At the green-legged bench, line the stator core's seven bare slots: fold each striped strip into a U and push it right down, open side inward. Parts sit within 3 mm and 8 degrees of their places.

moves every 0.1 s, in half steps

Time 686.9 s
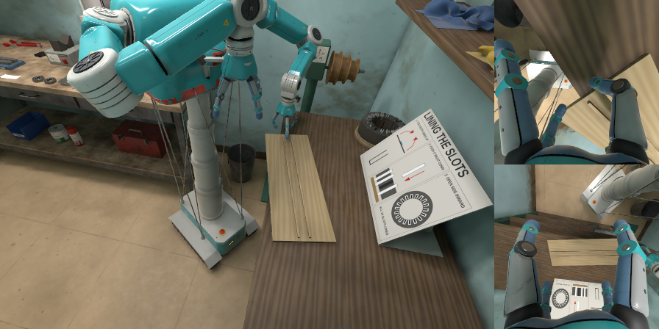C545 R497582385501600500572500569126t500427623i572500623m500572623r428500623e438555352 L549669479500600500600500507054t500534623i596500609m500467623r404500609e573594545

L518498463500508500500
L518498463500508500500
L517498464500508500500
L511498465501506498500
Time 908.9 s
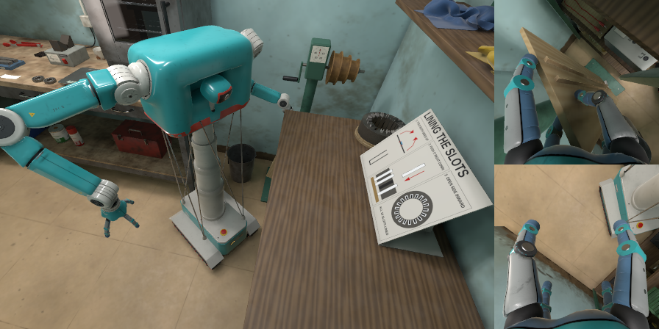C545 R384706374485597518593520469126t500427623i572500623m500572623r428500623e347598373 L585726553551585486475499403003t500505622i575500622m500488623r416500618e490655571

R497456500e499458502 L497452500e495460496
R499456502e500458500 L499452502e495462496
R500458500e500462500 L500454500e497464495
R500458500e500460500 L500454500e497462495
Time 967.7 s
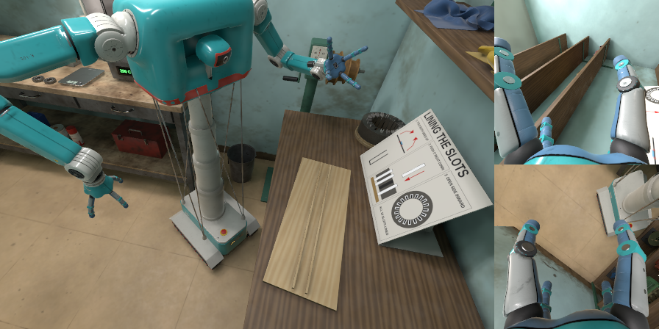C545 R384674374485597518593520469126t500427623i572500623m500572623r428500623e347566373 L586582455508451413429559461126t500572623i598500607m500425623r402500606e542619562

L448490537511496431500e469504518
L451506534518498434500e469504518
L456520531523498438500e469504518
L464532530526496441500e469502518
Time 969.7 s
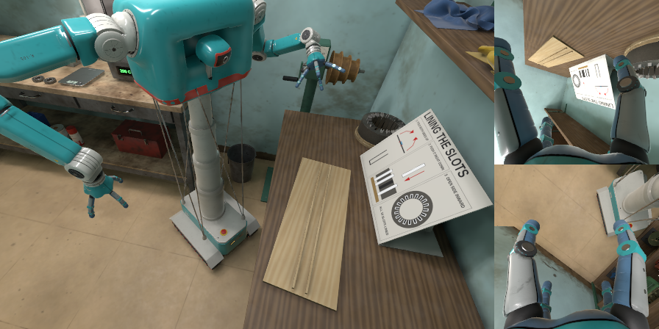C545 R384674374485597518593520469126t500427623i572500623m500572623r428500623e347566373 L582620496519558420538570560126t500572623i598500607m500425623r402500606e518617577

Le500498500
hold
hold
L496500505503500500500i499500501r501500501
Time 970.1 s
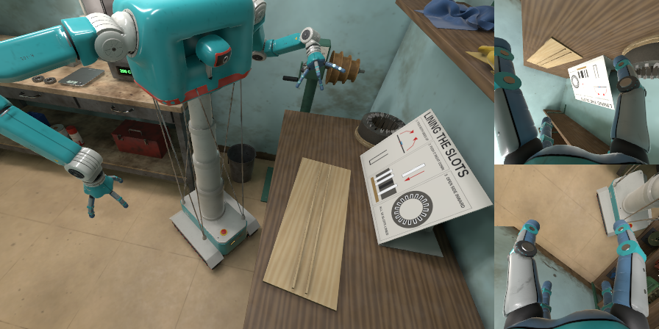C545 R384674374485597518593520469126t500427623i572500623m500572623r428500623e347566373 L583620497519558421538570560126t500572623i598500607m500425623r402500606e518617577

L488510524506502499500t500491500i498500502m500511500r502500502
L479522545508502499500t500488500m500514500
L469534563511502499500t500489500i499500501
L461542572514504499500t500492499m500507498
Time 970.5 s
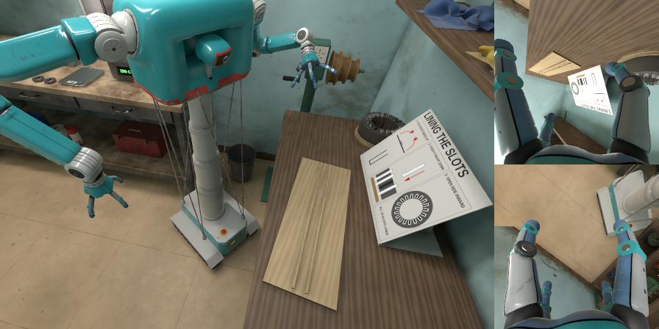C545 R384674374485597518593520469126t500427623i572500623m500572623r428500623e347566373 L577626507518564425540565565107t500560623i596500608m500439624r404500608e510614581

L460548573517504498500t500494500m500509499
L460552573517502498500t500495500m500510500
L458556572516502500500t500494500m500512500
L458558569514500502500t500493500m500512500
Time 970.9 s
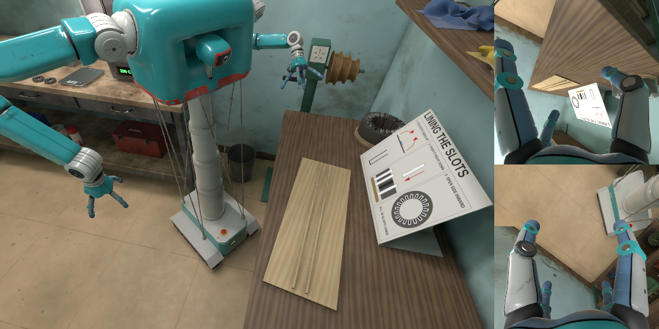C545 R384674374485597518593520469126t500427623i572500623m500572623r428500623e347566373 L568639523517572433542557571087t500552623i596500608m500452623r404500608e494609586

L458562564514500502500t500493500m500511500
L456566559514500502500t500493500m500512500
L453568557514498502500t500493500m500512500
L451568553513494503500t500493500m500505500e440494481
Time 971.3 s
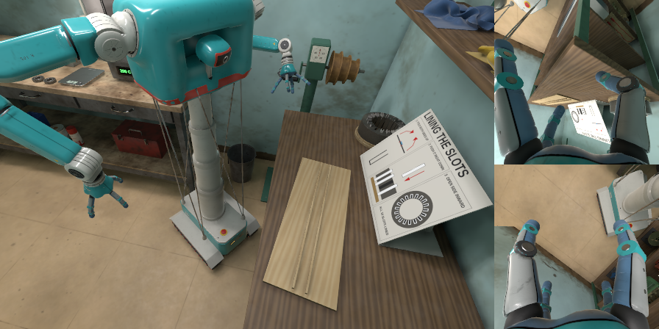C545 R384674374485597518593520469126t500427623i572500623m500572623r428500623e346566373 L558654536517579441540549577065t500544623i596500608m500465623r404500608e480605585

L449570549512492507500t500489500m500506500
L450574544512492507500t500488500
L456576544513490506500t500494499i499500501m500512497r501500501
L460580542513490506500t500497500i500500501m500502500r500500501
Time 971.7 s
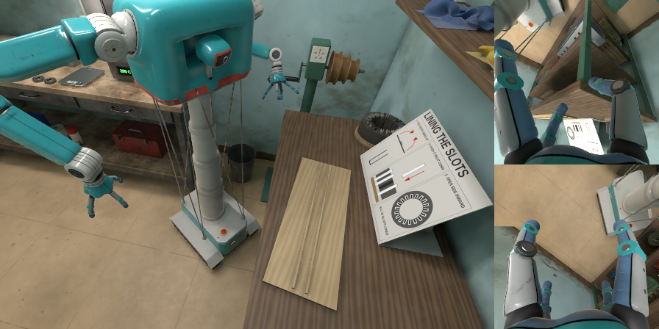C545 R384674374485597518593520469126t500427623i572500623m500572623r428500623e347566373 L548670546517584449532544584047t500533623i596500608m500473622r404500608e470605581

L472584537516494503500t500498500m500499500
L484588531520498501500
L498586524524506499500
L505580522530512499500i502500499r499500499
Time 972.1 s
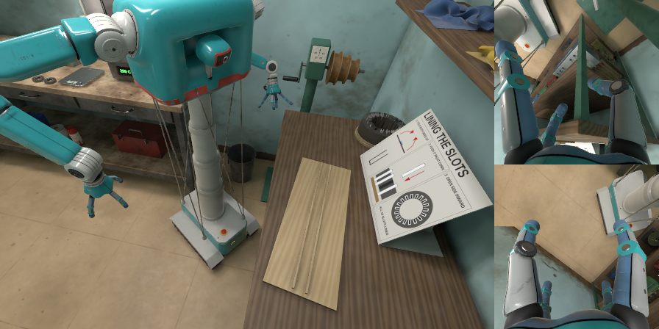C545 R384674374485597518593520469126t500427623i572500623m500572623r428500623e346566373 L545690553516591462533531589047t500531623i595500610m500470623r405500610e470609577

L509568518530518499500r498500498
L509556510528520500500i501500499
L509548508528520500500i501500499
L509544505528522500500
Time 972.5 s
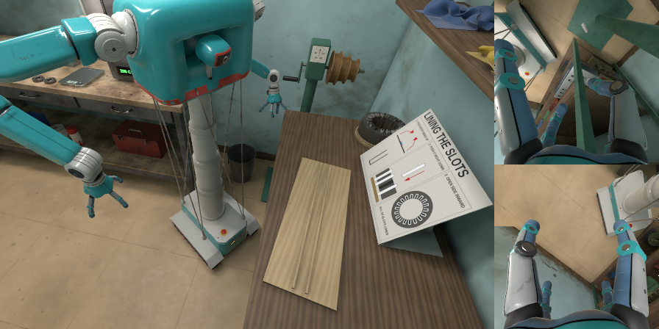C545 R384674374485597518593520469126t500427623i572500623m500572623r428500623e346566373 L547702556512597481546512588048t500531623i596500608m500470623r405500610e476614575

L512540502528522500500
L513534500526520500500
L508518499516512500500
hold
